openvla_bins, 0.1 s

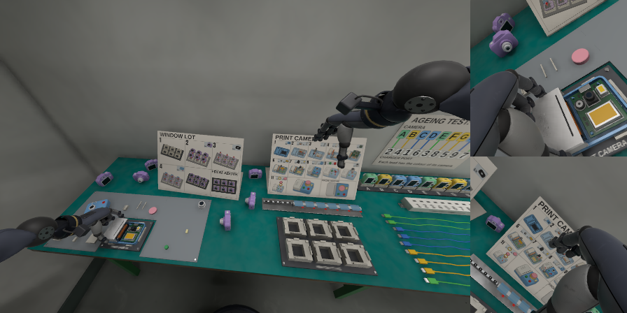R 261 -20 440, 0 76 65, -11 -64 76, 96, tips 15 -12 123, 21 106 124, 4 106 125, -13 107 122, -28 104 102. L -471 279 611, 12 77 63, -10 64 -76, 52, tips 16 -1 125, 15 -92 126, 7 -45 62, -10 -43 56, -22 -42 51. Base. Camera 657, 0 -76 -65

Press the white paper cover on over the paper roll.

128 128 128 128 128 128 255 128 128 128 128 128 128 128 128 128 128 128 128 128 128 128 128 131 130 128 128 128 99 128 128 128 128 128 128 128 128 128 128 128 128 128 128 128 128 128 128
